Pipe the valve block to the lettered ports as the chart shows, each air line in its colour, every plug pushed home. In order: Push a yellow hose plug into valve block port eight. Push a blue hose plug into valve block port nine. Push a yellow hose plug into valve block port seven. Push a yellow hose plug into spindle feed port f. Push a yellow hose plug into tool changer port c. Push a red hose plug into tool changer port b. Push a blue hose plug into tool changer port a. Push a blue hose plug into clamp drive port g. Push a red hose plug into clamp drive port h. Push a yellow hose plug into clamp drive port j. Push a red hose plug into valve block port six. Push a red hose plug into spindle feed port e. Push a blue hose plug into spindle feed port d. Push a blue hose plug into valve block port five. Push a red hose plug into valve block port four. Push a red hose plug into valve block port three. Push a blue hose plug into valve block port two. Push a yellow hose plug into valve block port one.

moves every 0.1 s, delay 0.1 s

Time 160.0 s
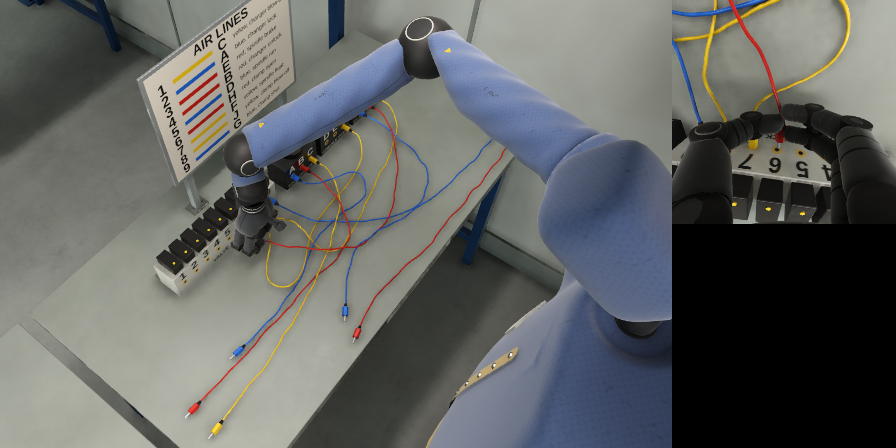C556 R450832462496599510446506416000t500488658i515506660m485511660e545698486

R498501500t500504498i500497499m500496498
Rt500503499i500498500m500497499
Rt500502499i500499500
hold
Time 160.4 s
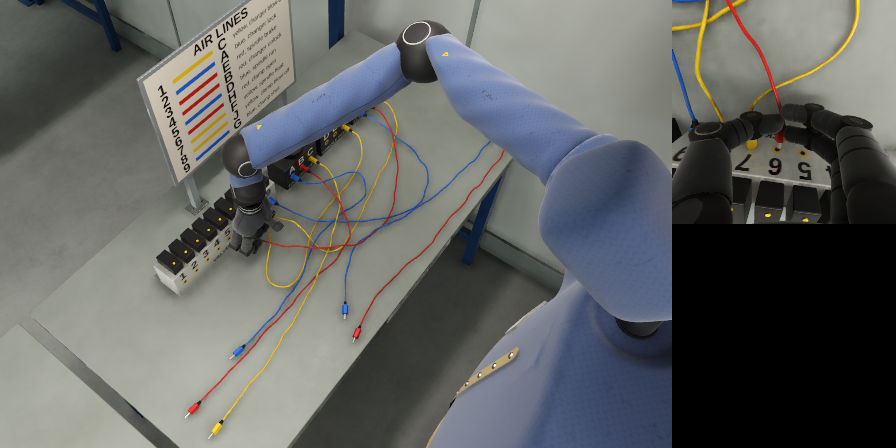C556 R448833463495599510446506416000t500488659i515506660m485511661e544699485

Ri500498499
hold
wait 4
R498499500500503500500
R495500502500505501500
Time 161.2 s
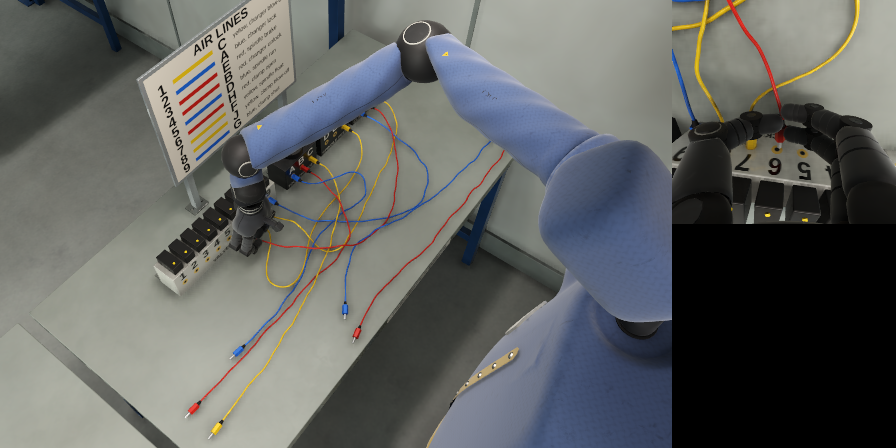C556 R448833463495599510445506417000t500487659i515505660m485511661e544700485

R495501502500504501500
R497502502
R497502501e494502496
R497501501e493499496
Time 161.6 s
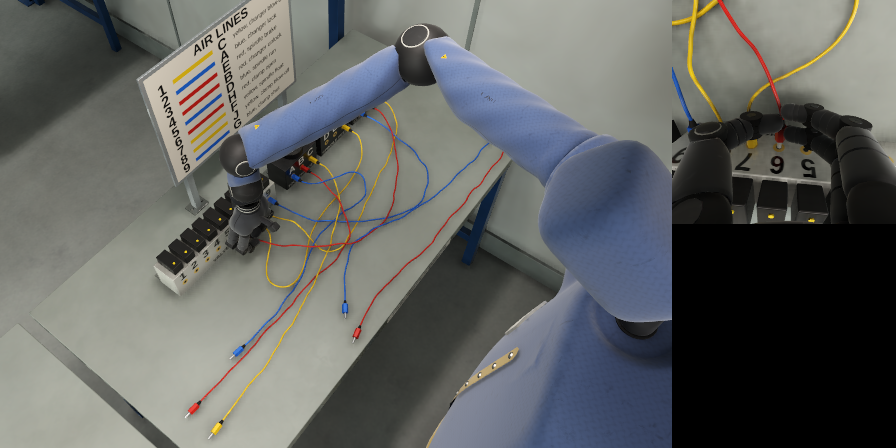C556 R446834464495599510442505419000t500487659i515505660m485511661e543701485

R496499502e495501497
R497498502
R497498501t500503498
R498498500t500504498m500496498
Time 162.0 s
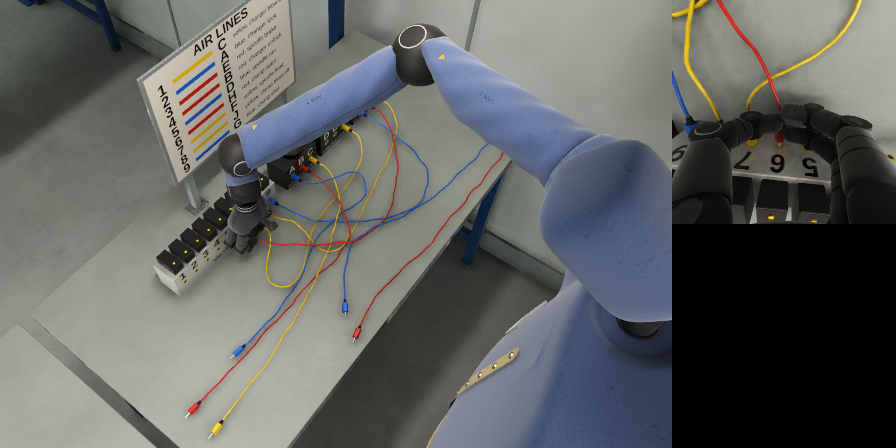C556 R445835465495599510442505419000t500487659i515505660m485511661e542700484

hold
hold
R495497502i500497499
R492497505t500505497i500497498
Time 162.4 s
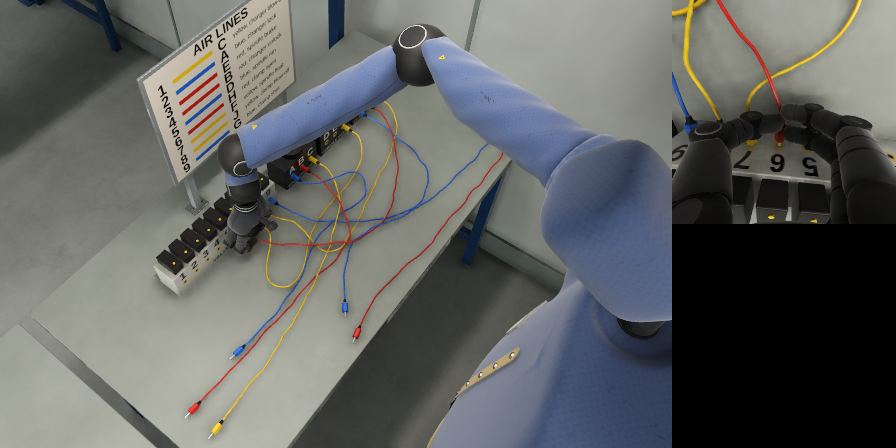C556 R444835466494599510442505419000t500487659i515505660m485511661e541700484

R491497505m500495497
R490497506t500506497i500496498
R489497506m500494497
R491497505
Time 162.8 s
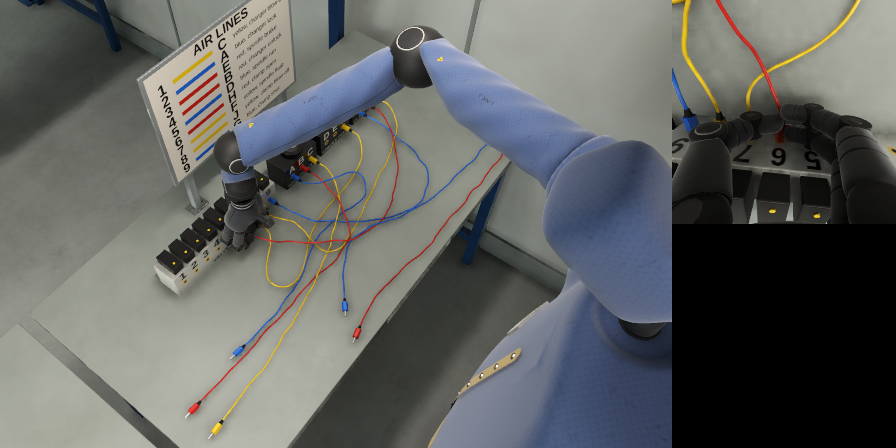C556 R443835467495599510442505419000t500488659i515505660m485511661e540701483

Rt500507496i500495497
Rm500493496
R495497502
R498497500t500508496i500494497m500492496
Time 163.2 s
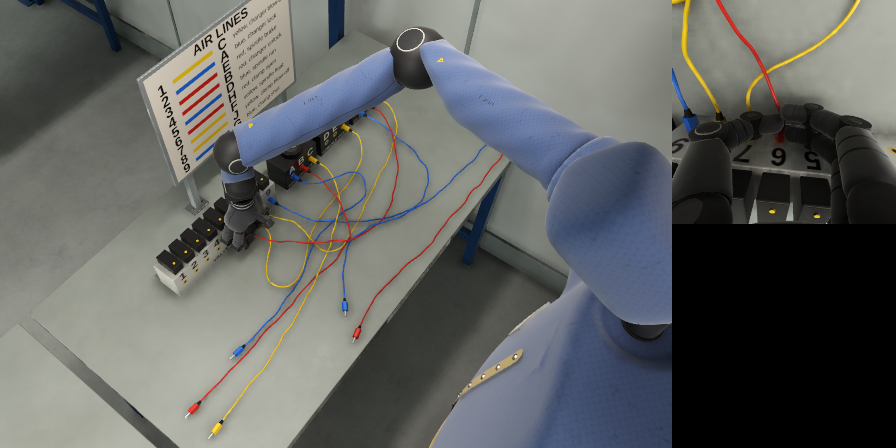C556 R443835467495599510442505419000t500488659i515505660m485511661e540701483

R500497498t500509495
R501497497
Rt500510494i500494496m500491495
Ri500493496
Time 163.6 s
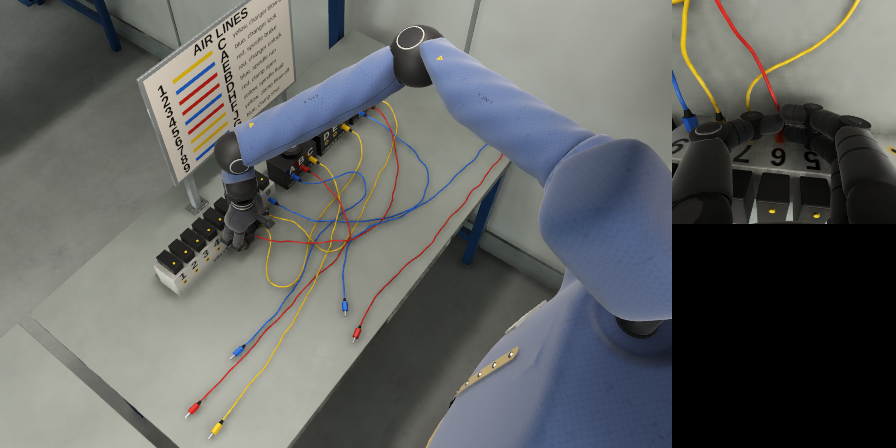C556 R443835467494599510442505419000t500488659i515504660m485511661e541701483

Rt500507496i500496497m500493496
Rt500508496i500495497m500492496
Rt500508495
R501498498t500504497i500500498m500497497
Rt500495500i500510500m500505498
Rt500489500i500516500m500511499
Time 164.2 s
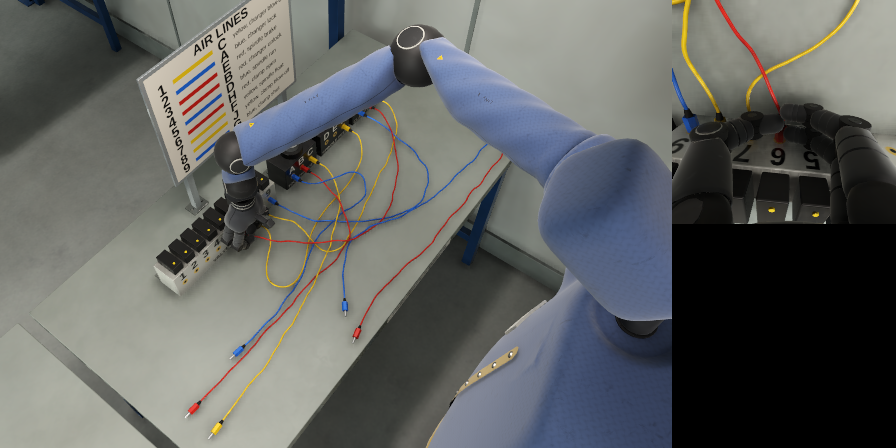C556 R443834467494599510442505419000t500488659i515505659m485511661e541700483

Rt500488500i500516501m500511500
Rt500492500i500510501
Rt500497500i500504500m500503500
Ri500501500
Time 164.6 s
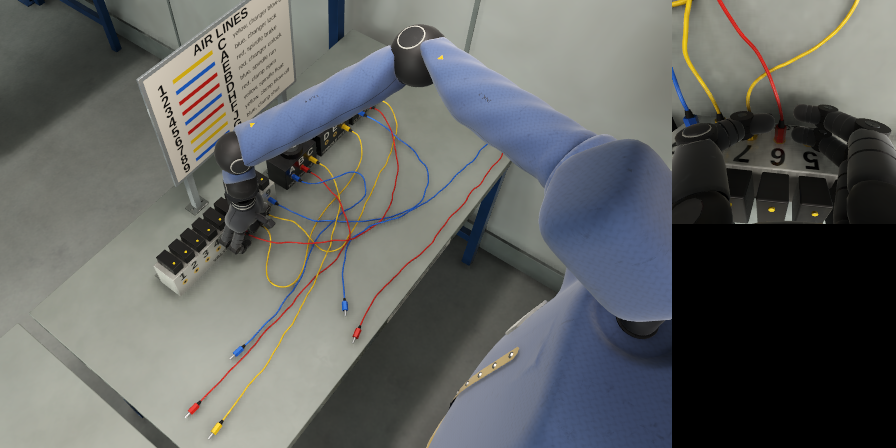C556 R443834466494599510442505419022t500477658i515521660m485521660e541700483

hold
hold
R501498497
R504494496
R508488494
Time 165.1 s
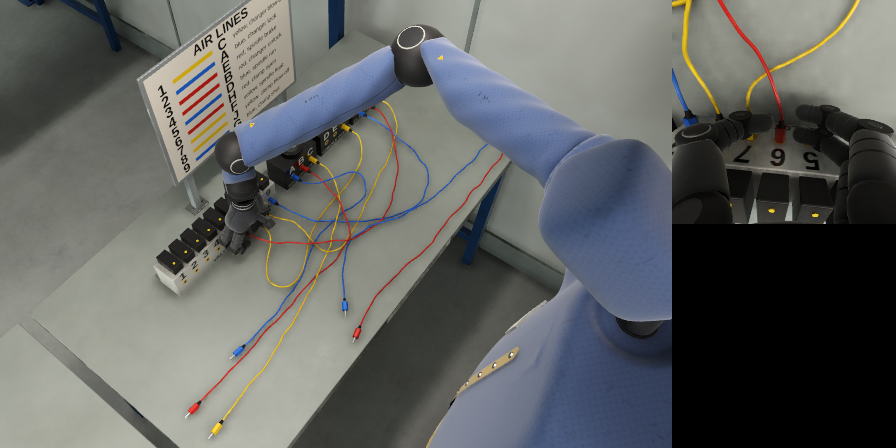C556 R443834466494599510442505419024t500476659i515522660m485522660e542700484

R514481490
R521477488500501499500e513488509
R532475493500502499500e522485514
R543477501499504499500e534487519
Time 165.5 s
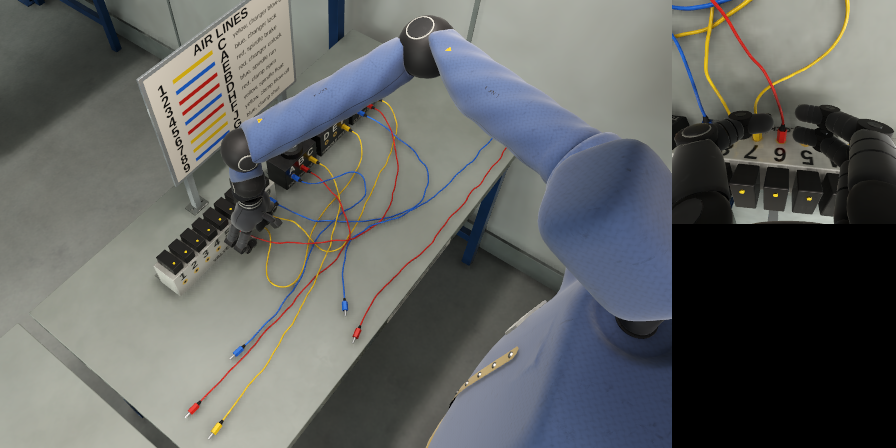C556 R451826462494599511441505419024t500476659i515522660m485522660e549694489

R553483511499507499500e547491523
R558487521499510500500e553492523
R560492527498513499500
R560496529497515499500
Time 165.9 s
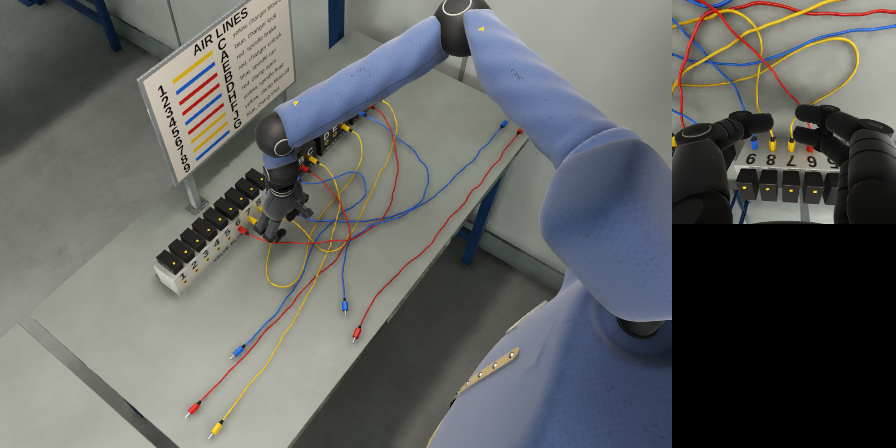C556 R471820467495599511434505425024t500476659i515522660m485522660e565691496

R558498530498516499500
R558499532498517499500e562499513
R558498532498517500500e560497509
R557498532498517500500e560499506
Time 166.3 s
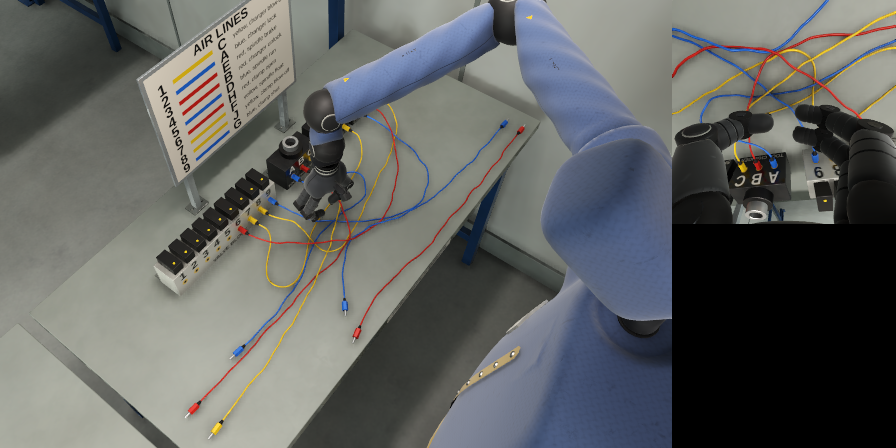C556 R500819483498600508416502446024t500476659i515522660m485522660e599690504

R557499531498517500500e560501503
R558499532499517500500e561501500
R557498532499516501500e560498497
R557499532499516501500e560496495
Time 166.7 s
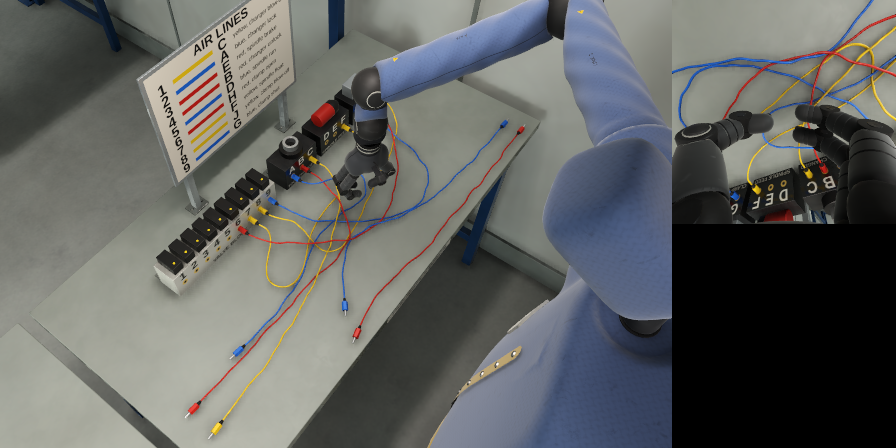C556 R525819497499600506405501469024t500476659i515522660m485522660e627689505

R557499532499517501500
R557498532498517500500
R557498532498517500500
R557499531499516501500e550496486
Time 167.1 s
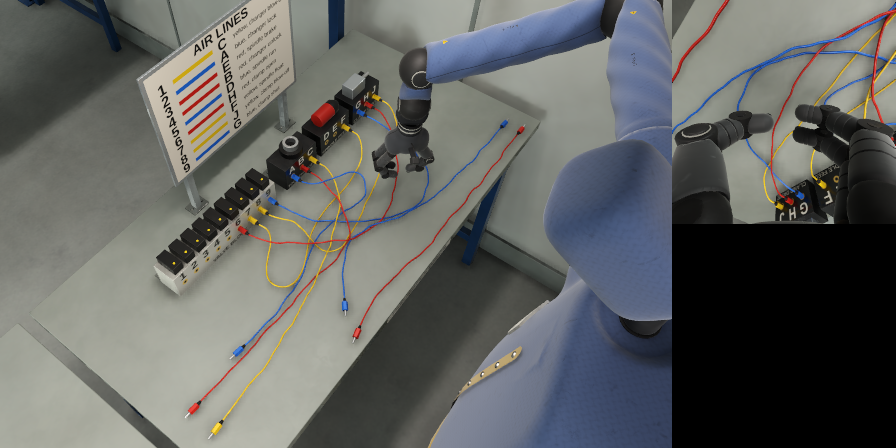C556 R547819509498600504400499491024t500476659i515522660m485522660e646688502

R557498531500516501500
R558498532500517501500
R559498532499517501500
R558499532499517501500
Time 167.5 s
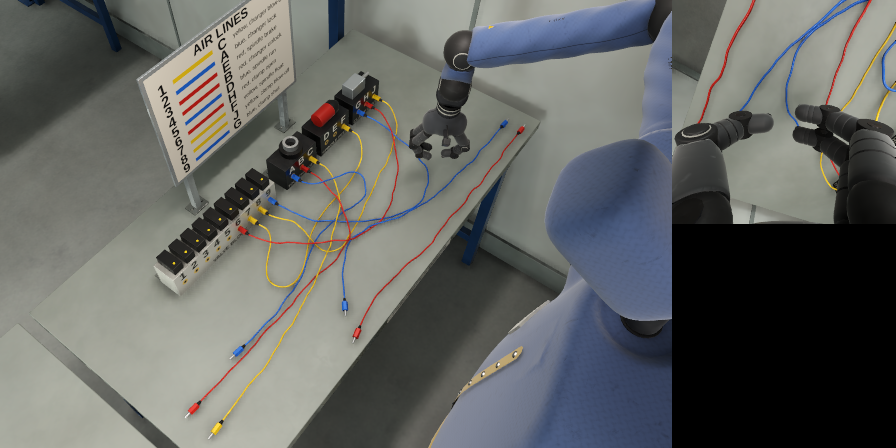C556 R576819525497600503402497519024t500476659i515522660m485522660e674687492

R556498532500517501500e534496483
R557498532500517501500e531495483
R558498532500516502500
R557499531501515501500
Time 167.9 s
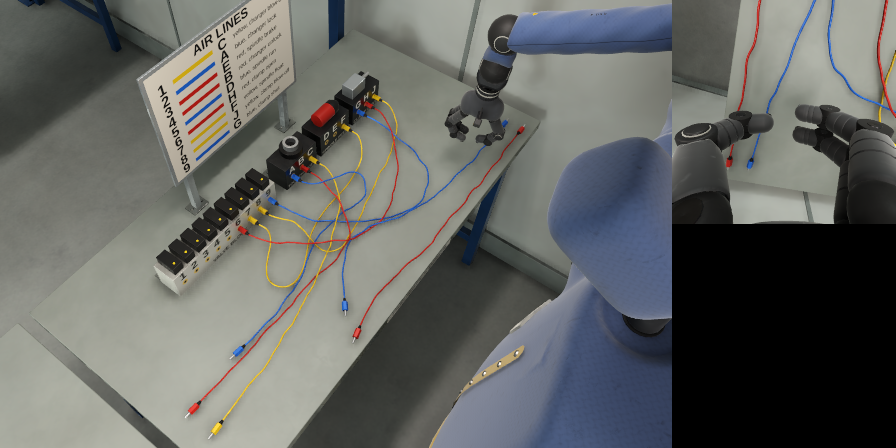C556 R598819538496600502409496541024t500476659i515522660m485522660e685685486

R558501531501513501500
R556503530500510501500
R549506527500507500500
R539509522501504500500
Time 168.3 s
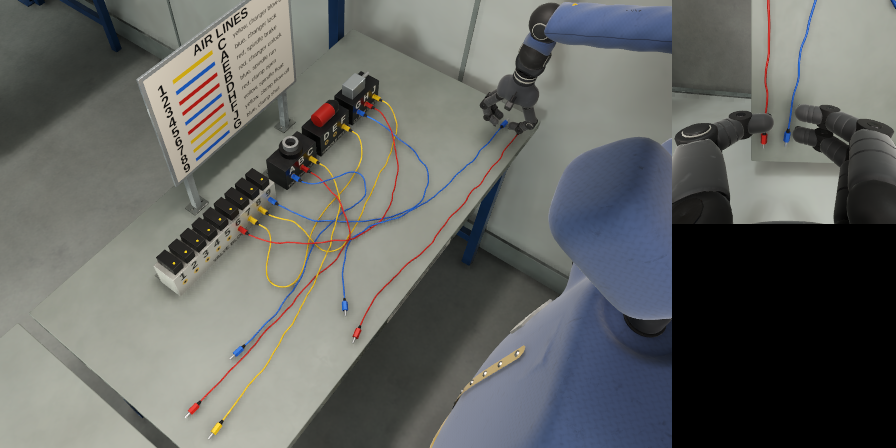C556 R626821553494600503419494559024t500476659i515522660m485522660e696685479

R528512515
R518514508
R508511503
R502507499
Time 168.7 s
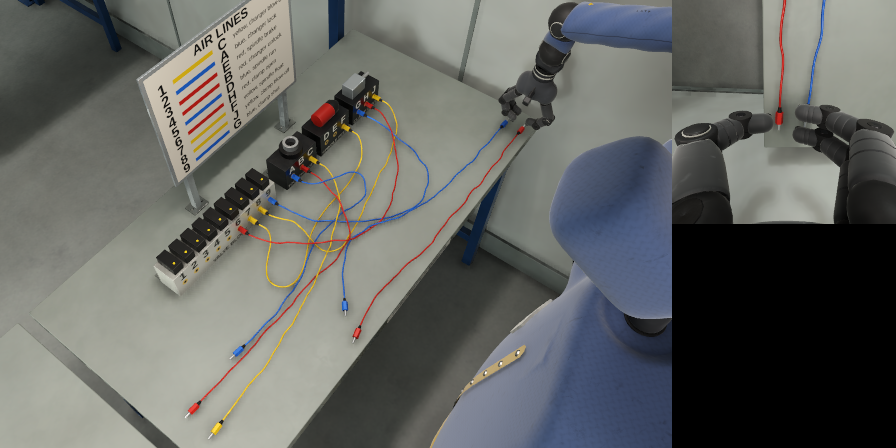C556 R637827560494600503421494561024t500476659i515522660m485522660e696686479

R500503498
hold
hold
hold
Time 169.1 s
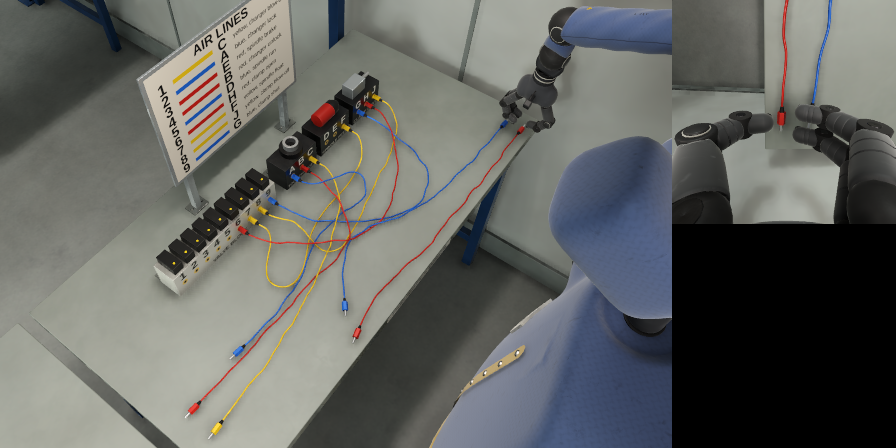C556 R637829560495600504421493561024t500476659i515522660m485522660e696686480

hold
R499498498
hold
R499497498
hold
R499498498
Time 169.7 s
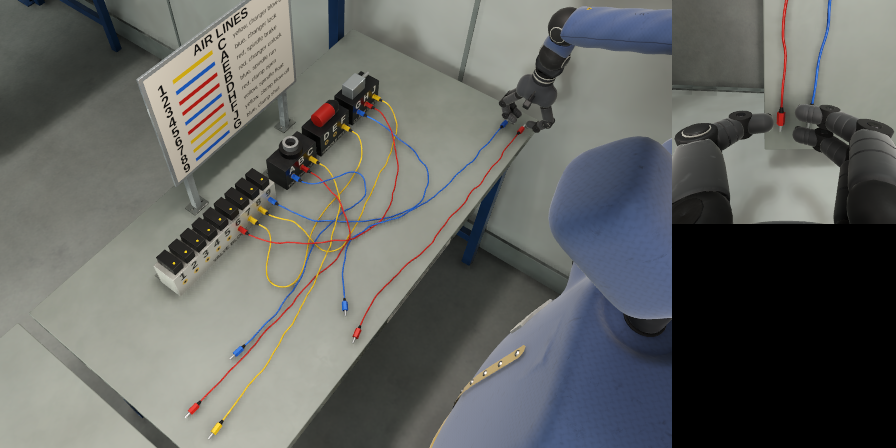C556 R637828560495600504421493561024t500476659i515522660m485522660e696686480

hold
hold
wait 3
R501506500
R502514501499500499500
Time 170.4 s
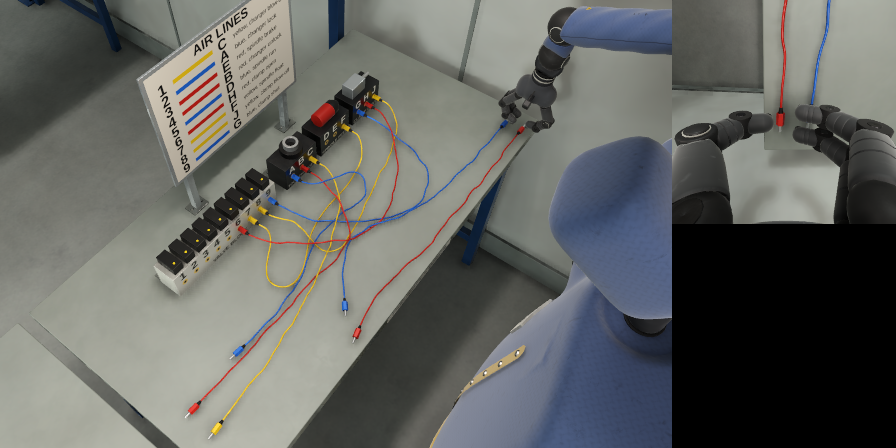C556 R637830560495600504421493561024t500476659i515522660m485522660e695686480

R503520501499500498500
R503523501499500498500
R501519500e482506512
R500513499
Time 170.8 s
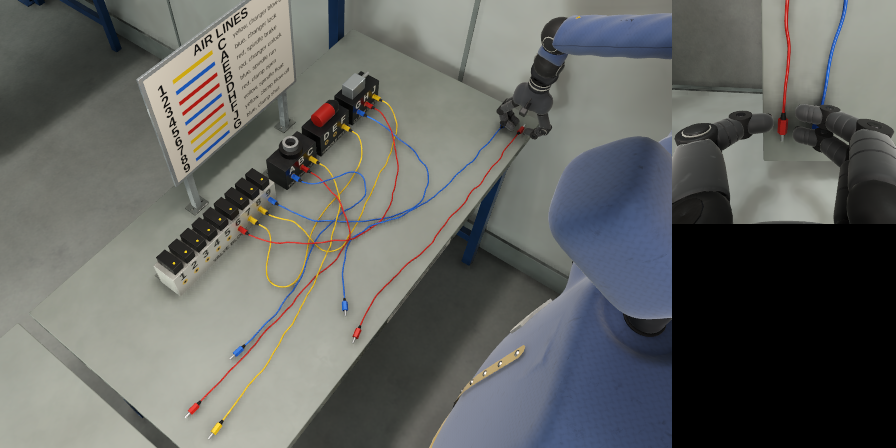C556 R637840561497600501421497561024t500476659i515522660m485522660e688689484

R501507499
R501504498
R500501498
hold
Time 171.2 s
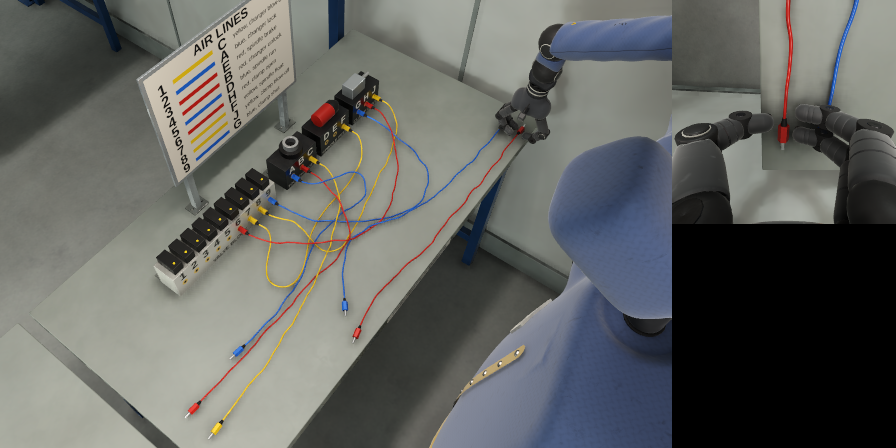C556 R638842561497600502421496561024t500476659i515522660m485522660e687689485

hold
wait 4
Rt500505500i500496500m500496500
Rt500506500i500495500m500495500
Ri500495500
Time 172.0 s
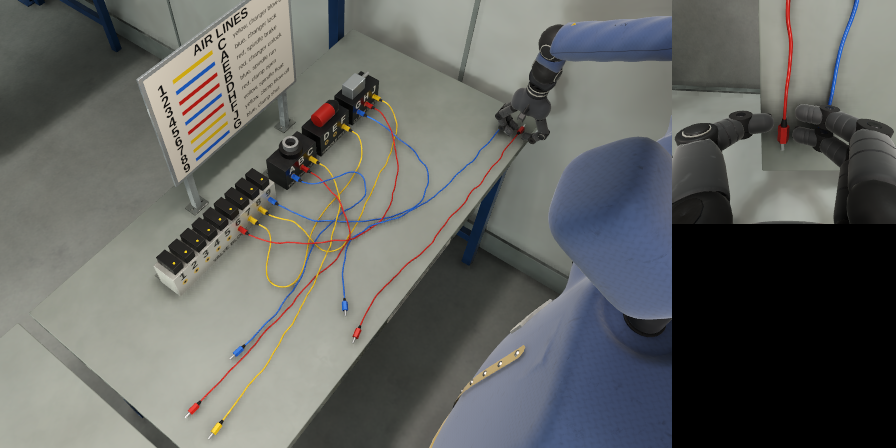C556 R638842561497600502421496561019t500479659i515520660m485520660e687689485

Rt500503500i500495500m500496500
Rt500503500i500495500m500496500
Rt500503500i500495500m500496501
Rt500504500i500495500m500496501
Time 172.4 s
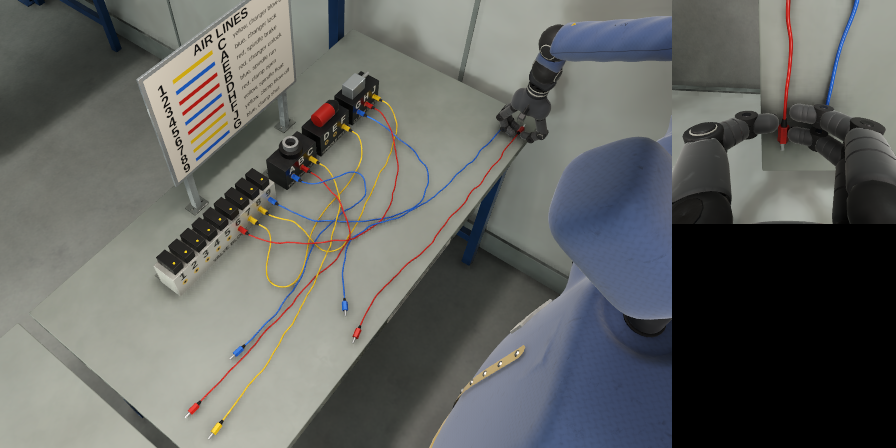C556 R638843561497600502421496561010t500483659i515515660m485515659e687689485

Rt500504500i500495500m500496500
Rt500504500i500495500m500501500
Rt500500499i500500499m500499499
Rt500502498i500499499m500496499
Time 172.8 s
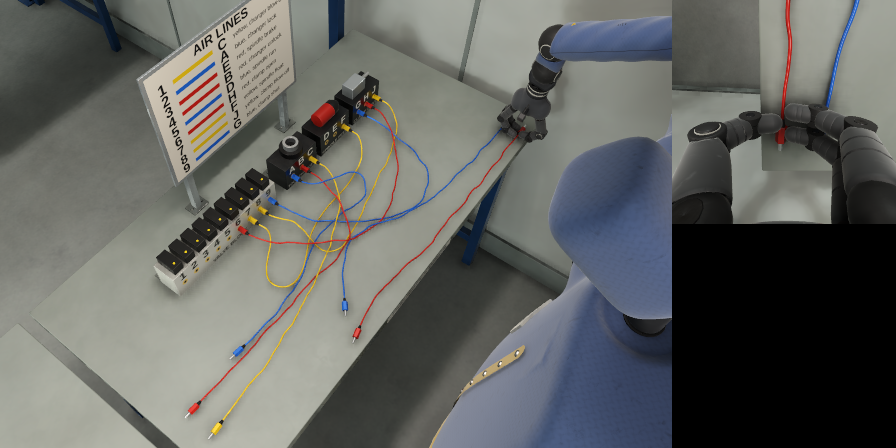C556 R638843561497600502421496561001t500487659i515509660m485513660e687689485

Rt500503498i500498499
Rt500502499i500499500
R500494498
R499489498
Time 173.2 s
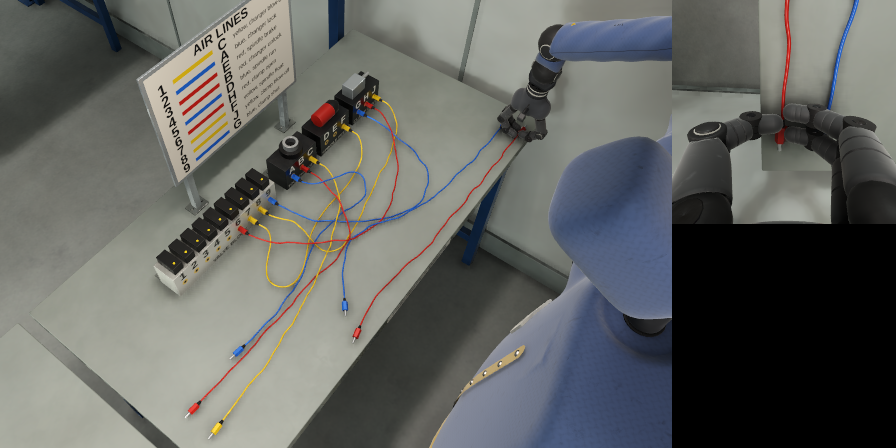C556 R638842561497600502421496561000t500487658i515508659m485511660e688689485

R499484497500499500500
R497480496i500499500
R494474494500498499500
R490470492500497499500
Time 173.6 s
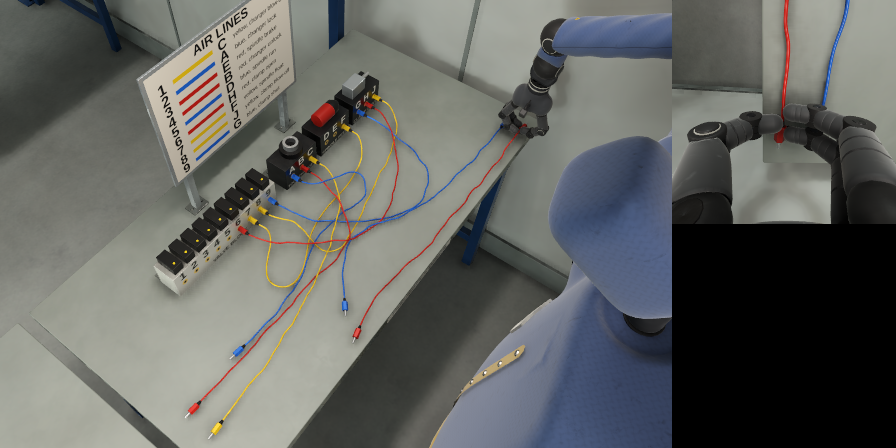C556 R637837560497600502420496560000t500487658i515508659m485511660e690688483

R477470491500493499500t500502499
R465472489500488499500t500503499m500497499
R453478487500483498500i500499499
R444483486500478498500t500504498i500498499m500496498
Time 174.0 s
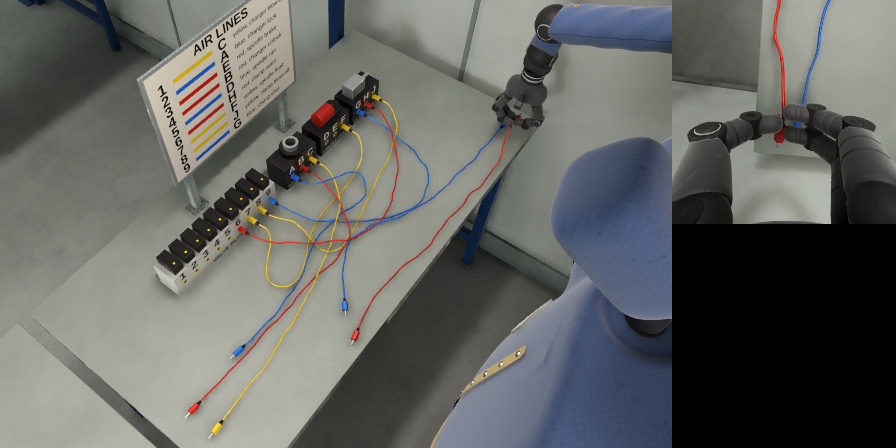C556 R625824556498600503412497548000t500488658i515508660m485511661e690686483

R439489485500475498500i500497499m500495498e465501521
R442494486500475498500t500504498i500497499m500495497e461500522
R441496486501475498500
R441497486501475498500
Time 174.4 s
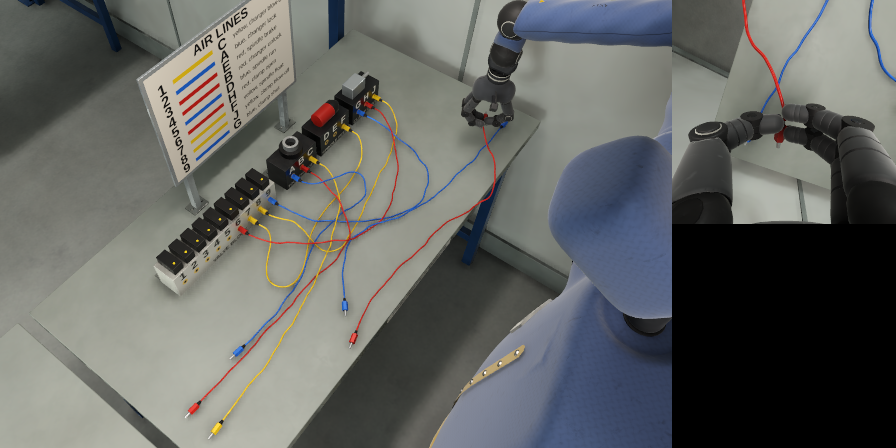C556 R599820551500600503401500513000t500488658i515506659m485510661e675686491

R441497485501475499500
R442497486502475499500
R441497486502475499500e455500516
R440497486502475499500e453499515
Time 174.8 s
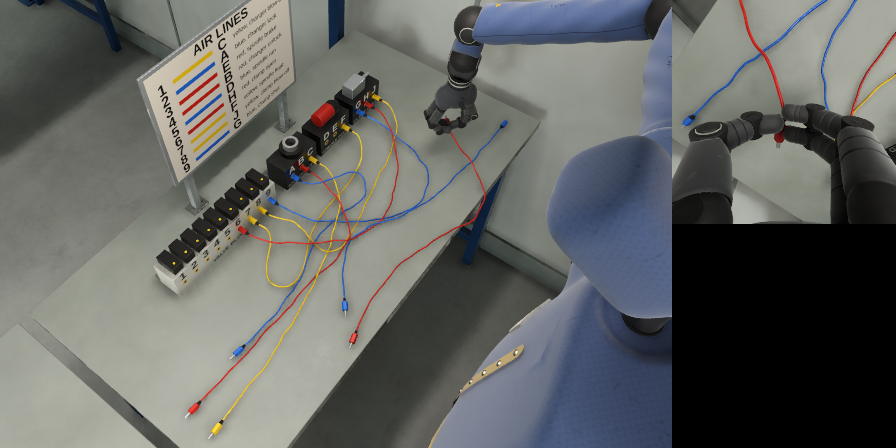C556 R574820546501600505403502475000t500488658i515506659m485510661e657686499

R442498487502475500500e454501513
R442498487502475500500e453500511
R442499488503476500500
R441503490503476500500
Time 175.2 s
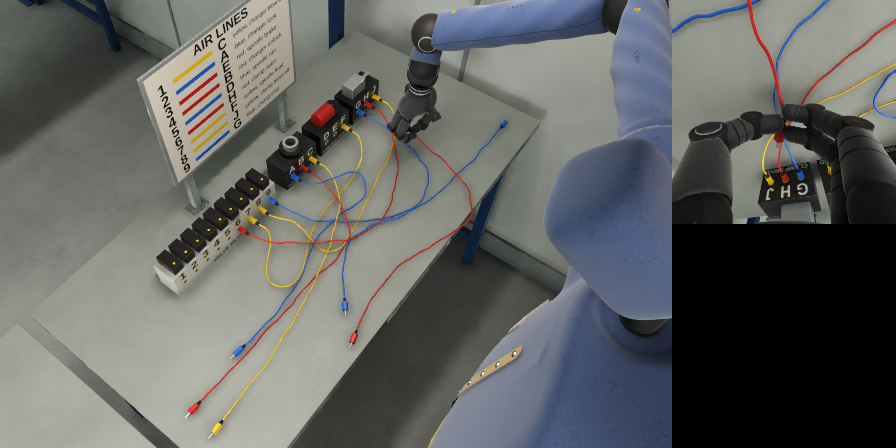C556 R548820541499600507420504441000t500488658i515506659m485511661e637685504

R440508493502477500500
R441510497502481501500
R452514503501487501500e453509501
R464517507501493501500
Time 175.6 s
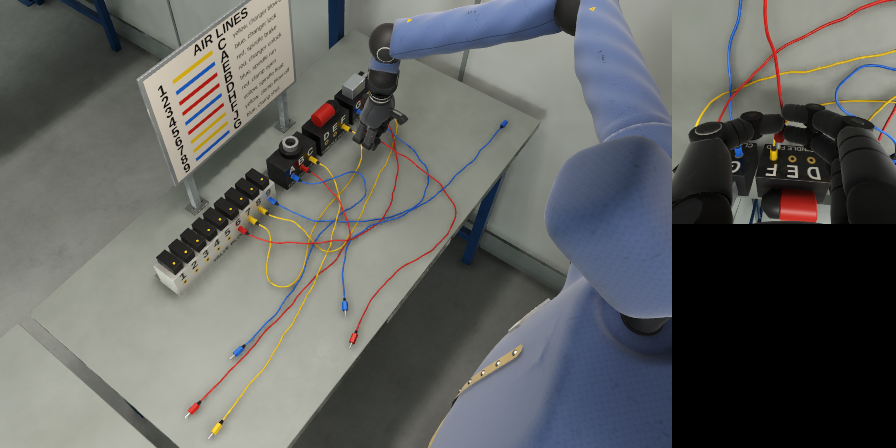C556 R522825540497600509442506419000t500488658i515506659m485511661e614689505

R476515509501497501500
R486513509
R493509507
R495504503
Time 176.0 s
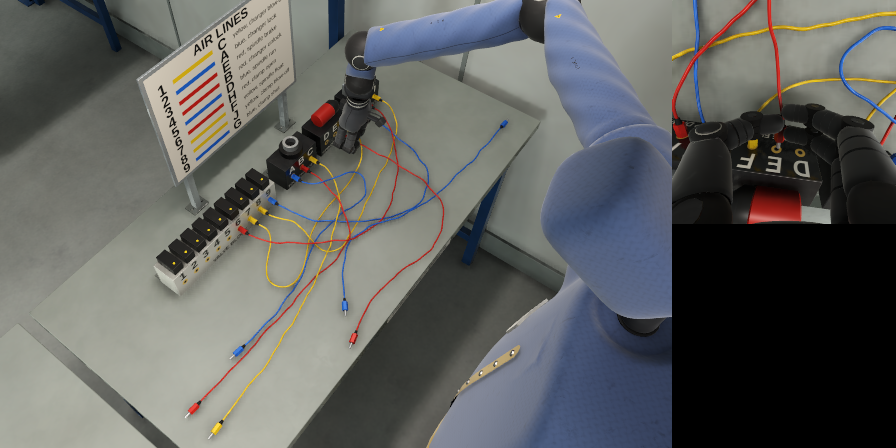C556 R512832544496600509446506416000t500488658i515506659m485511661e605693505

R498500500
R500499499
hold
hold
hold
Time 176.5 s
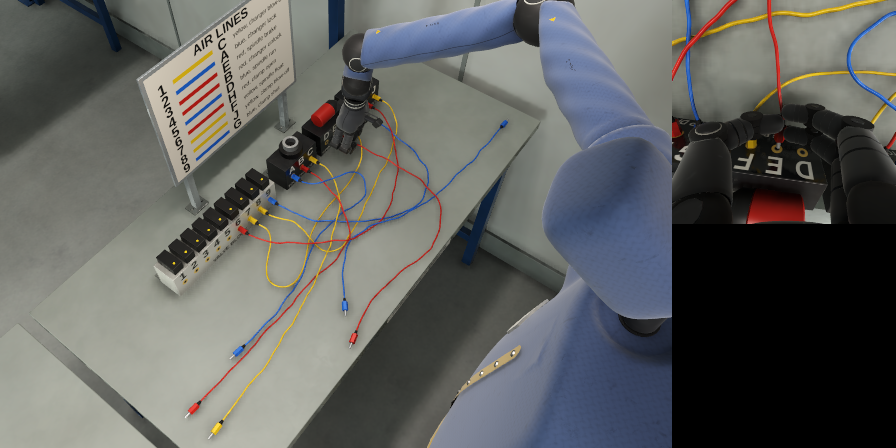C556 R511833545496599510446506416000t500488658i515506659m485511661e604693505

hold
hold
R501498499
hold
R501498498
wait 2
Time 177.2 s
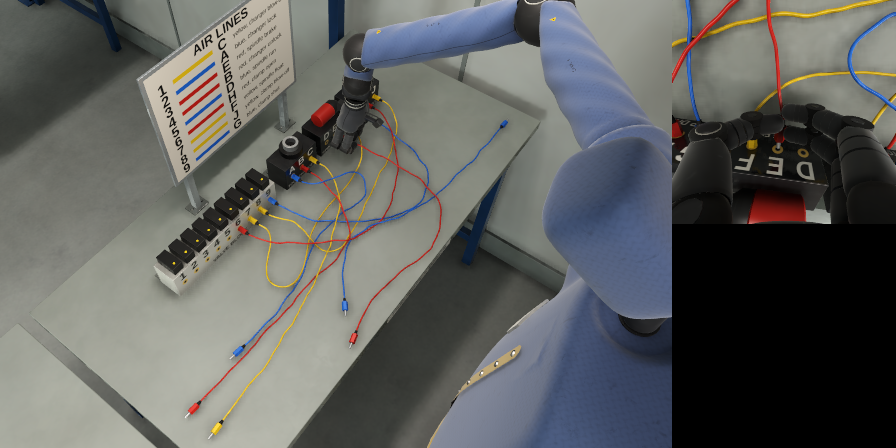C556 R511833545496599510446506416000t500488658i515506659m485511661e604693505

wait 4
R498499500
R496500502501501500500
R496501502
R497501501
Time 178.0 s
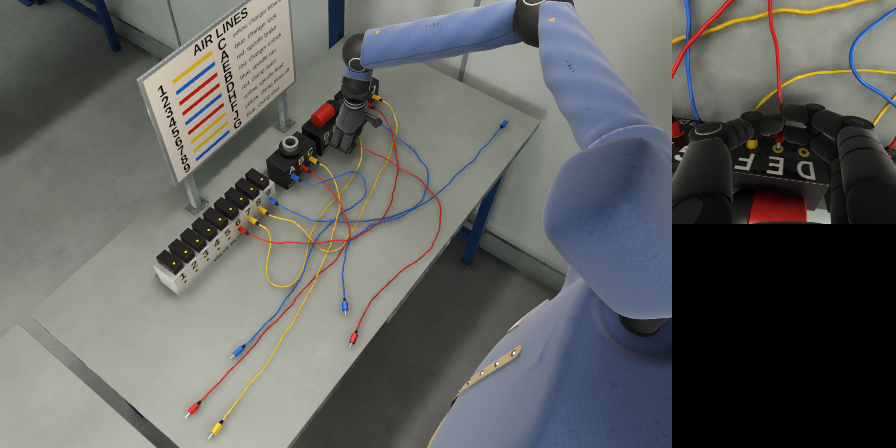C556 R511833546496599510445506416000t500488658i515507659m485511661e603694505

R497501501
R496500501
R496499501
R496497501
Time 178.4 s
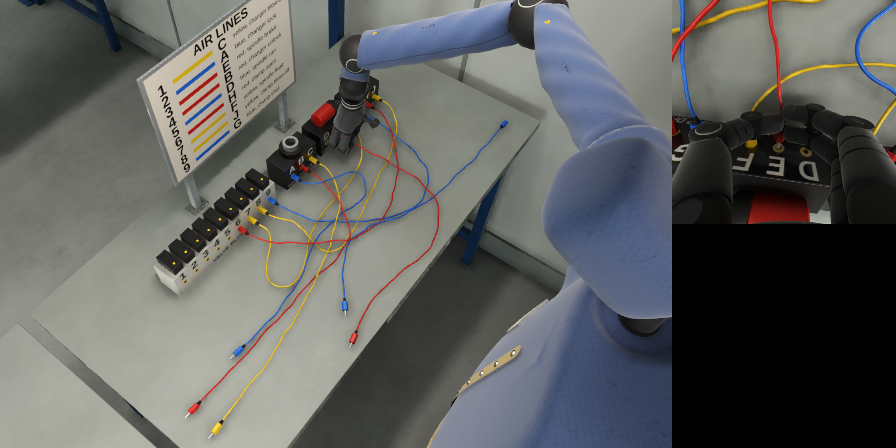C556 R509835547496599510445506417000t500488658i515507659m485510661e601695504

hold
hold
R499498500t500504498
hold
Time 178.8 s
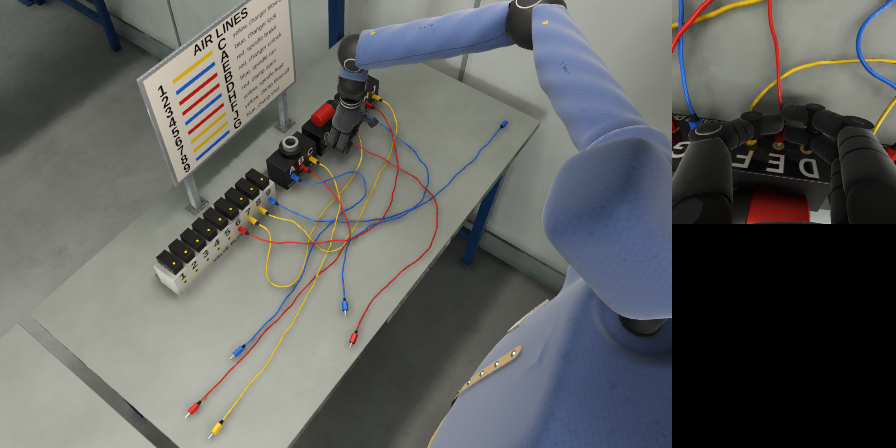C556 R508835547496599510445506417000t500488658i515507659m485511661e600695504

R498498500t500505497i500497498m500494497
R496497502t500508495i500494497m500491495
R492496505t500509495
R490496506i500494497
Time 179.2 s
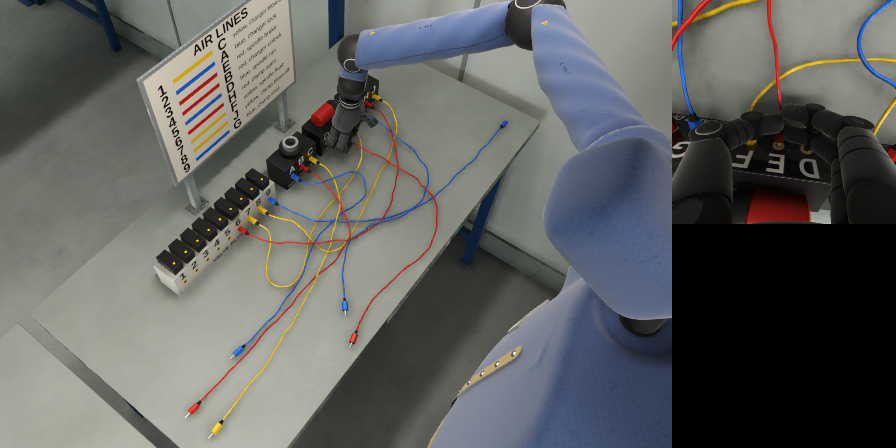C556 R508835547496599510445506417000t500489658i515506659m485511661e600695504

R489497506m500490495
R488496507
R490497506
hold
